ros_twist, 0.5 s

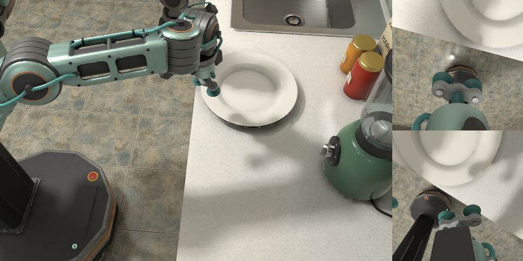R 664 36 1061, 10 10 -99, 76 -65 1, 40. L 580 189 1019, 0 0 -100, 0 -100 0, 40. Camera 690 -546 1751, -5 55 -84, 100 9 0

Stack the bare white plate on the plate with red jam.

finished: true
